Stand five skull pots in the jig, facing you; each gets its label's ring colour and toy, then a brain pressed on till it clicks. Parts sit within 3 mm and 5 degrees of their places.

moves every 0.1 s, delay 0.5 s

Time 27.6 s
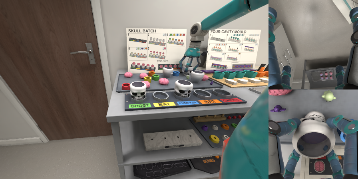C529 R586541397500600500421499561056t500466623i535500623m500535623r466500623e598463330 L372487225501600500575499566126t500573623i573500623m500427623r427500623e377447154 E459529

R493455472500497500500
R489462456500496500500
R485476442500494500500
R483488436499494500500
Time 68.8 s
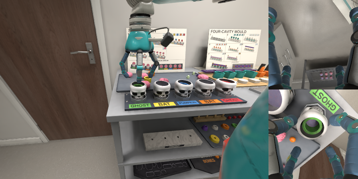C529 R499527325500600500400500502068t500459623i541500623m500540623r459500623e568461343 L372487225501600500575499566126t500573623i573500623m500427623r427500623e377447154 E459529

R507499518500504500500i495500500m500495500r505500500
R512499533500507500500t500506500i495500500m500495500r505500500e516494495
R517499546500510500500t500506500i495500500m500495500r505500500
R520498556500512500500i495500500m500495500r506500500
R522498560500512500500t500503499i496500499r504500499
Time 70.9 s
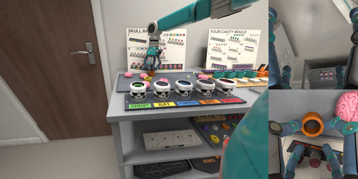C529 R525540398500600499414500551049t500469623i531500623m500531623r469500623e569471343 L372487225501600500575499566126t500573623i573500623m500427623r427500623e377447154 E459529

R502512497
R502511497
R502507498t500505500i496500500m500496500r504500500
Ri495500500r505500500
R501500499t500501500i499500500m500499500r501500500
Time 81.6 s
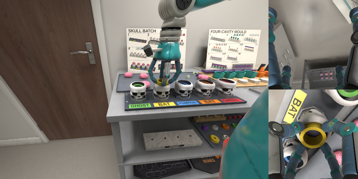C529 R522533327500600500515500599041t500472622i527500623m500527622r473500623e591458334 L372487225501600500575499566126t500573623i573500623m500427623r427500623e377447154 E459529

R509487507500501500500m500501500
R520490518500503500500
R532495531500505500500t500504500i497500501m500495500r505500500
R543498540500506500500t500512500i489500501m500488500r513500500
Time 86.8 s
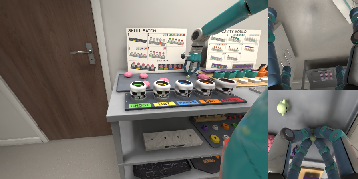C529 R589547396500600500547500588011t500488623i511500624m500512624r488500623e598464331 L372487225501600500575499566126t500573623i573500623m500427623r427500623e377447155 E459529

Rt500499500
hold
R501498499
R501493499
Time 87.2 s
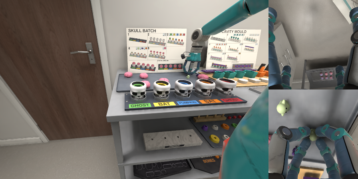C529 R589548396500600500547500588018t500484623i515500624m500516624r484500623e598465331 L372487225501600500575499566126t500573623i573500623m500427623r427500623e377447155 E459529

R501487499
R500481500
R500480499
R500487499
R501494500
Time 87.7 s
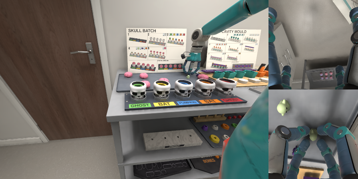C529 R589547396500600500547500588021t500483623i517500624m500518624r483500623e598464330 L372487225501600500575499566126t500573623i573500623m500427623r427500623e377447154 E459529

hold
hold
R505497492500505500500t500496500i504500499m500504499r496500500
R512496482500512500500t500487500i512500499m500512499r487500500
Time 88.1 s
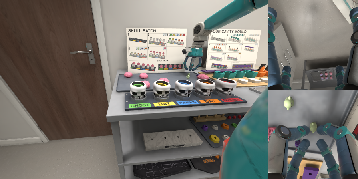C529 R589540396500600500547500588021t500483623i517500624m500518624r483500623e599462329 L372487225501600500575499566126t500573623i573500623m500427623r427500623e377447155 E459529

R522497470500520500500t500480500i520500500m500520500r480500500
R527498463500525500500
R523499467499523500500
R515499478499515500500
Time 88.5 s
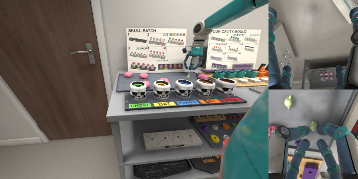C529 R589540396500600500547500588022t500483623i517500624m500518624r483500623e599461329 L372487225501600500575499566126t500573623i573500623m500427623r427500623e377447154 E459529

R507499490500507500500
hold
R501499499
hold
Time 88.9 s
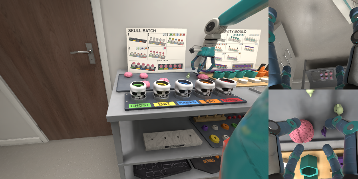C529 R599539383500600500572500569058t500464623i535500623m500535623r465500623e607454320 L372487225501600500575499566126t500573623i573500623m500427623r427500623e377447155 E459529

hold
R500503500500501500500
R500508500500503500500
R499514499500505500500
R499518499500507500500
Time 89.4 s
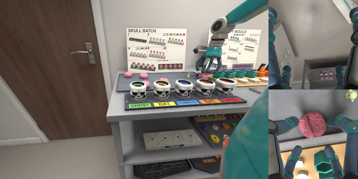C529 R601539379500600500579500562062t500462623i538500623m500538623r463500623e610451316 L372487225501600500575499566126t500573623i573500623m500427623r427500623e377447155 E459529

R499516499500506500500
R500510499500504500500t500504500i495500500m500495500r504500500
R500504500t500511500i488500500m500488500r512500500
Rt500511500i487500500m500488500r512500500
Rt500511500i488500500m500487500r512500500
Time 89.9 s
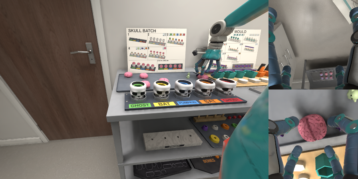C529 R601543379500600500581500558062t500462623i538500623m500538623r462500623e609452317 L372487225501600500575499566126t500573623i573500623m500427623r427500623e377447155 E459529

R500500499t500501499i495500498m500496498r504500498
Rt500507497i488500495m500488495r512500495
Rt500512494i480500490m500481491r520500491
Rm500481492
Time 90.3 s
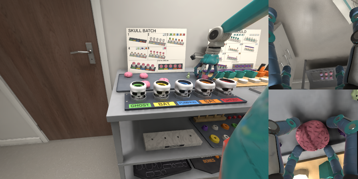C529 R601548379500600500585500553055t500466623i534500624m500535623r466500623e608454319 L372487225501600500575499566126t500573623i573500623m500427623r427500623e377447155 E459529

hold
R500497499i481500493
R500493499
R498487499
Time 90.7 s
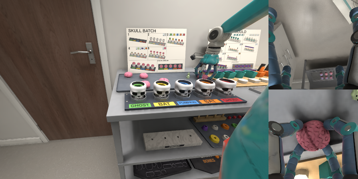C529 R601548379500600500585500553047t500470623i530500623m500531623r470500623e608454319 L372487225501600500575499566126t500573623i573500623m500427623r427500623e377447155 E459529

R493483497
R480485491
R468491484
R458498480
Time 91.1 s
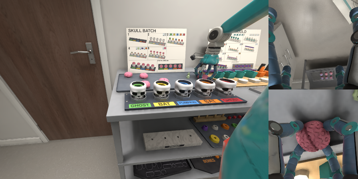C529 R601547378500600500585500553046t500471622i529500623m500530623r470500623e608454319 L372487225501600500575499566126t500573623i573500623m500427623r427500623e377447154 E459529

R455504479
R465509483
R477512489
R490510495
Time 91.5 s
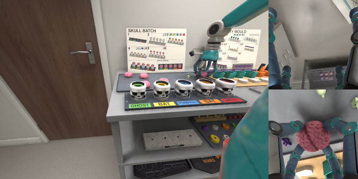C529 R594542376500600500585500553046t500471622i529500623m500530623r470500623e609451316 L372487225501600500575499566126t500573623i573500623m500427623r427500623e377447155 E459529

R497506498
R501502499
R501500499t500509497i485500495m500486495r515500495
R501500500t500503499i495500499m500495499r505500499
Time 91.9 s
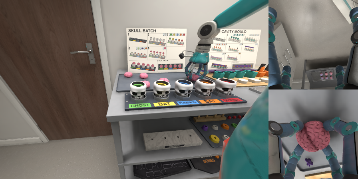C529 R578545368500600500585500553046t500471622i529500623m500530623r470500623e609451316 L372487225501600500575499566126t500573623i573500623m500427623r427500623e377447155 E459529

Rt500499500i501500500m500501500r499500500
Rt500498500i502500500m500502500r498500500
Rt500497500i503500500m500503500r497500500
Rt500496500i504500500m500504500r496500500
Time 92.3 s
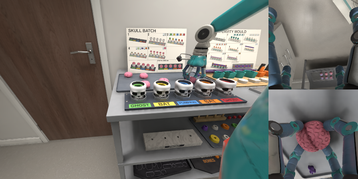C529 R576548367500600500585500553046t500471622i529500623m500530623r470500623e608452318 L372487225501600500575499566126t500573623i573500623m500427623r427500623e377447155 E459529

Rt500495500i506500500m500505500r495500500
R500499499
hold
hold
Rt500499500
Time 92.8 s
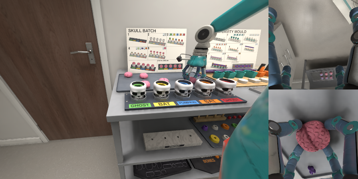C529 R576548367500600500585500553052t500468622i532500623m500533623r467500623e608452318 L372487225501600500575499566126t500573623i573500623m500427623r427500623e377447155 E459529

hold
R500497500
R500492500
R501485499
R501479499
R500477500
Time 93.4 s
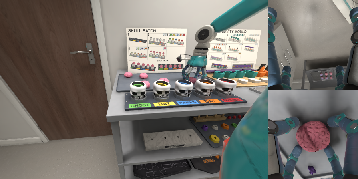C529 R576548367500600500585500553061t500463623i538500623m500537623r463500623e608452318 L372487225501600500575499566126t500573623i573500623m500427623r427500623e377447155 E459529

R500485500
hold
hold
R507499498500495500500t500503500i496500500m500496500r504500500
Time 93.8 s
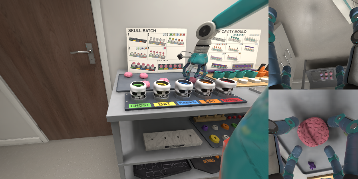C529 R576543367500600500585500553062t500463623i538500623m500537623r463500623e609450316 L372487225501600500575499566126t500573623i573500623m500427623r427500623e377447155 E459529

R515498496500488500500t500511500i488500500m500488500r512500500
R527499492500477500500r512500500
R538499489500468500500t500511500i488500500m500488500r512500500e511493482
R542499489500464500500t500511501i488500500m500488500r512500500e511493481
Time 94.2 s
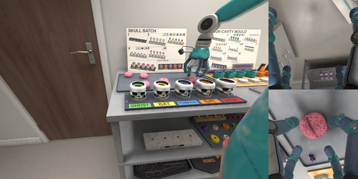C529 R576539367500600500585500553062t500463623i538500623m500537623r463500623e610449315 L372487225501600500575499566126t500573623i573500623m500427623r427500623e377447155 E459529

R541499489500464500500t500502500i498500499m500498499r502500499
R532501491500472500500t500505498i491500497m500491497r509500497
R519503495500483500500t500503500i497500500m500498500r502500500
R509502498500492500500t500506499i492500498m500492498r508500498
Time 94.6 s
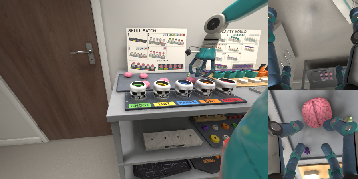C529 R585539365500600500568500573043t500472623i528500623m500528623r472500623e611447312 L372487225501600500575499566126t500573623i573500623m500427623r427500623e377447155 E459529

R503500499500497500500t500509497i488500495m500488495r513500495
Rt500499500i501500500m500501500r499500500
Rt500503499i496500499m500497499r504500499
Rt500496502i507500503m500507503r494500503
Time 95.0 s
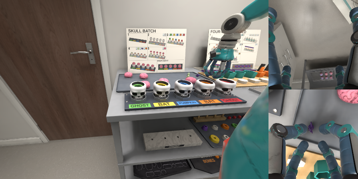C529 R601540361500600500528500596025t500480622i519500622m500518622r482500622e615444304 L372487225501600500575499566126t500573623i573500623m500427623r427500623e377447155 E459529

R500503500t500501500i498500500m500498500r502500500
R500507500t500504498i494500497m500494497r507500497
R500513500t500503499i495500498m500495498r505500498
R500518500t500497501i505500502m500505502r495500502
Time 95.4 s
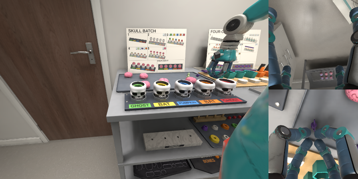C529 R601540361500600500525500597017t500484621i514500621m500514620r487500621e615444304 L372487225501600500575499566126t500573623i573500623m500427623r427500623e377447155 E459529

R500515499t500498501i502500502m500503502r497500502
R500509499t500500502i502500503m500503503r498500503
R500504500i499500502
Rt500502501i498500501m500499501r502500501
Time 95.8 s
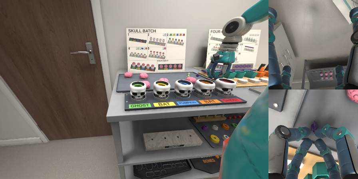C529 R601543361500600500525500597012t500486621i511500620m500511620r490500620e615444305 L372487225501600500575499566126t500573623i573500623m500427623r427500623e377447155 E459529

Rt500504501i496500501m500497501r504500501
Rt500504500i495500500r504500500
Rt500505500i495500500m500496500r505500500
Rt500501499i498500499m500499499r502500499
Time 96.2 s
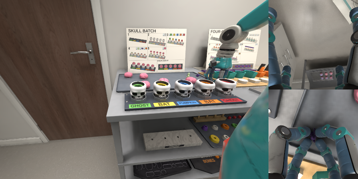C529 R601549360500600500525500597016t500485622i514500622m500514622r487500622e614447308 L372487225501600500575499566126t500573623i573500623m500427623r427500623e377447155 E459529

Ri498500498r502500498
hold
R500497499
R500495499500499500500
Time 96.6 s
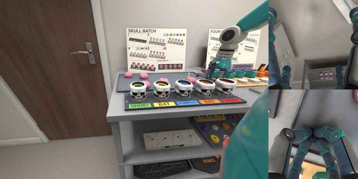C529 R601549361500600500525500597012t500488624i511500624m500513624r489500624e614447309 L372487225501600500575499566126t500573623i573500623m500427623r427500623e377447155 E459529

R501496500500494500500
R501497500500487500500
R500498500500475500500
R500498500501464500500
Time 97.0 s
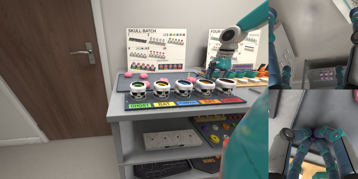C529 R601549361500600500525500597012t500488623i511500623m500513623r489500623e614447309 L372487225501600500575499566126t500573623i573500623m500427623r427500623e377447154 E459529

R500499499501457500500
R501499499500453500500
R500499500500452500500
R500499500500453500500
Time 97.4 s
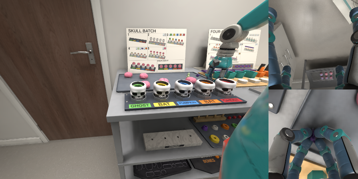C529 R601548361500600500511500599012t500488623i511500623m500513623r489500623e614446308 L372487225501600500575499566126t500573623i573500623m500427623r427500623e377447154 E459529

R500499500500454500500
R500499499500459500500
R500499499500470500500
R501499500500481500500
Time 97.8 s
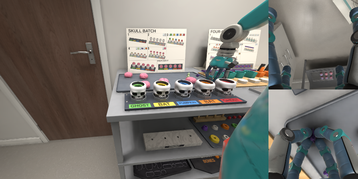C529 R601548361500600500447500585012t500488623i511500623m500513623r489500623e614446308 L372487225501600500575499566126t500573623i573500623m500427623r427500623e377447155 E459529

R501501500500491500500
R500502499
R500502499
Ri499500500r501500500
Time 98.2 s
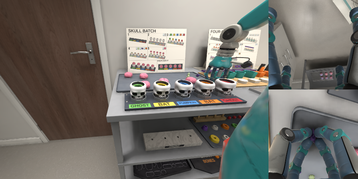C529 R601548361500600500406500533012t500488623i511500623m500513623r489500623e614446308 L372487225501600500575499566126t500573623i573500623m500427623r427500623e377447155 E459529

R501500500
Rt500499500i501500500m500501500r499500500
Rt500497500i502500500m500503500r498500500
Rt500496500i504500500m500504500r496500500
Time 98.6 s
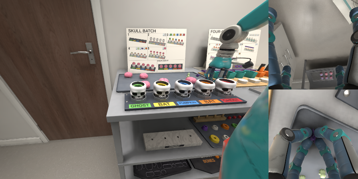C529 R601549361500600500403500525012t500488623i511500623m500513623r489500623e614447308 L372487225501600500575499566126t500573623i573500623m500427623r427500623e377447155 E459529

Rt500496500i504500500m500504500r496500500
Ri504500500m500502500r496500500
Rr497500500
hold
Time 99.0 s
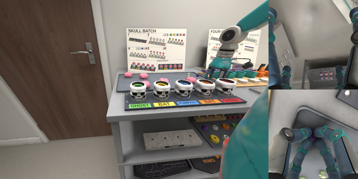C529 R601549361500600500403500525013t500487623i512500624m500514623r488500623e614447309 L372487225501600500575499566126t500573623i573500623m500427623r427500623e377447155 E459529

hold
R500498500
R500493500
R501487499e505499492
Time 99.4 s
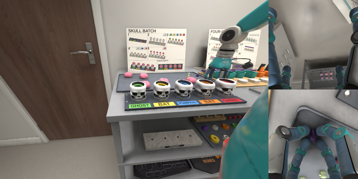C529 R601549361500600500403500525021t500483623i516500623m500517623r484500623e614447309 L372487225501600500575499566126t500573623i573500623m500427623r427500623e377447155 E459529

R501481499
R500480500
R500487500
hold
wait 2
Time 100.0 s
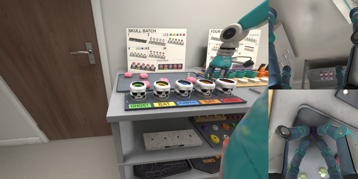C529 R602547360500600500403500526021t500483623i517500623m500517623r483500623e615447307 L372487225501600500575499566126t500573623i573500623m500427623r427500623e377447154 E459529

R500497501500506500500
R500495504500515500500
R501496508500527500500
R501498511500538500500
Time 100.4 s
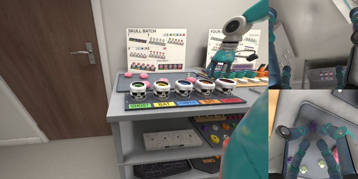C529 R601541361500600500403500525021t500483623i517500623m500517623r483500623e616445304 L372487225501600500575499566126t500573623i573500623m500427623r427500623e377447154 E459529

R500499513500545500500
R500499514500549500500
R500499514500549500500
R500499514500550500500
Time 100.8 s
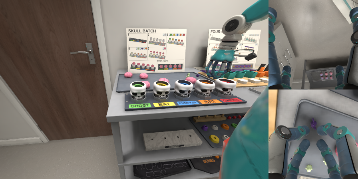C529 R601540362500600500409500540021t500483623i517500623m500517623r483500623e616445304 L372487225501600500575499566126t500573623i573500623m500427623r427500623e377447155 E459529

R501499514500549500500
R501499514500550500500
R500499514500550500500
R500499515500550500500
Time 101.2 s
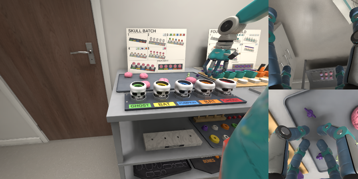C529 R601540368500600500455500589021t500483623i517500623m500517623r483500623e614447308 L372487225501600500575499566126t500573623i573500623m500427623r427500623e377447155 E459529

R501499514500550500500
R501499514500549500500
R500499514500550500500
R500499514500550500500
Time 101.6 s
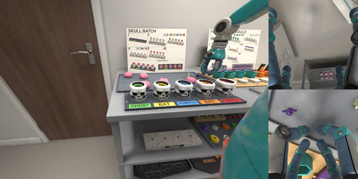C529 R601540374500600500528500596021t500483623i517500623m500517623r483500623e612449313 L372487225501600500575499566126t500573623i573500623m500427623r427500623e377447154 E459529

R501498514500550500500
R501499514500549500500
R500499513500547500500
R500499512500543500500
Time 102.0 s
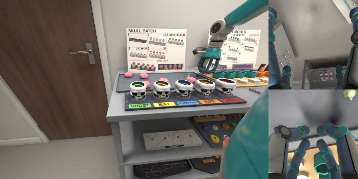C529 R602540381500600500586500552021t500483623i517500623m500517623r483500623e609452317 L372487225501600500575499566126t500573623i573500623m500427623r427500623e377447154 E459529

R500499509500532500500
R501499505500520500500
R500498502500509500500
hold
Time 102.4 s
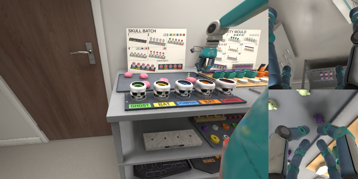C529 R602540388500600500596500471021t500483623i517500623m500517623r483500623e606456322 L372487225501600500575499566126t500573623i573500623m500427623r427500623e377447154 E459529

hold
R501499500500500500500
hold
hold
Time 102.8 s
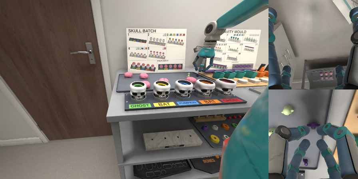C529 R602540391500600500581500441021t500483623i517500623m500517623r483500623e604458324 L372487225501600500575499566126t500573623i573500623m500427623r427500623e377447154 E459529

R500503499
R500507499500499500500
R501513500500498500500
R501517500500497500500
R500516499
R500510499500498500500t500504500i495500500m500497501r505500500
